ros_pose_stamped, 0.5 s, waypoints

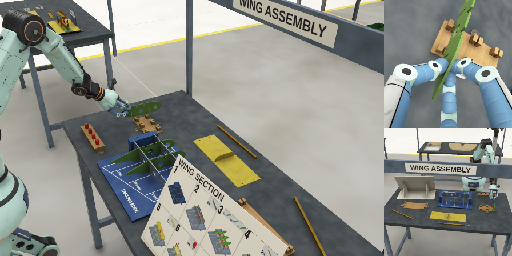R 552 187 77, 71 0 -71, 0 -100 0, 0, tips 0 -8 146, 5 5 146, -5 5 145. Base. Camera 63 -1226 939, 43 72 -54, 86 -50 1
pose: {position: {x: 0.5523, y: 0.1875, z: 0.0773}, orientation: {x: -0.923, y: 0.000, z: -0.384, w: 0.002}}
gripper: {position: 0.0000}
thumb: {thumb_x: 0.0000, thumb_y: -0.0077, thumb_z: 0.1457}
index: {index_x: 0.0046, index_y: 0.0046, index_z: 0.1457}
middle: {middle_x: -0.0050, middle_y: 0.0050, middle_z: 0.1449}
base: {forward: 0.0000, left: 0.0000, turn_left: 0.000}

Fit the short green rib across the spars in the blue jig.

pose: {position: {x: 0.5322, y: 0.0776, z: 0.1494}, orientation: {x: -0.936, y: -0.008, z: -0.353, w: -0.009}}
gripper: {position: 0.0428}
thumb: {thumb_x: 0.0000, thumb_y: 0.0230, thumb_z: 0.1229}
index: {index_x: -0.0286, index_y: -0.0165, index_z: 0.1095}
middle: {middle_x: 0.0276, middle_y: -0.0168, middle_z: 0.1106}
base: {forward: 0.0002, left: -0.0001, turn_left: 0.000}
